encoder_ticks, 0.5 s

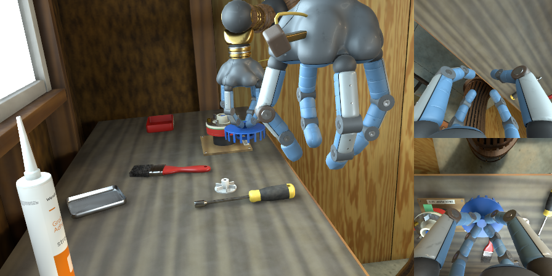R joints 49 62 -96 111 62 -95 24, 598 -158 1060, 0 0 -100, 78 63 0, 17, tips 0 -21 177, 17 1 175, 0 15 173, -18 1 175. L joints 68 77 -86 105 78 -97 -150, 644 422 1199, 0 0 -100, 99 -11 0, 56, tips 0 38 179, 38 0 179, 0 -38 179, -38 0 179. Torso joints 564. Base. Camera 863 868 1383, -14 -94 -32, -98 18 -9
2600,2759,956,3311,2755,971,2321,17,0,-21,177,17,1,175,0,15,173,-18,1,175,2823,2919,1070,3246,2934,945,339,56,0,38,179,38,0,179,0,-38,179,-38,0,179,564,0,0,2048

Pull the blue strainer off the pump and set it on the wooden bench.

2593,2720,904,3263,2700,1027,2310,2,0,1,163,-7,-2,158,-1,-6,159,9,-3,156,2823,2919,1070,3245,2934,945,339,56,0,38,179,38,0,179,0,-38,179,-38,0,179,564,0,0,2048
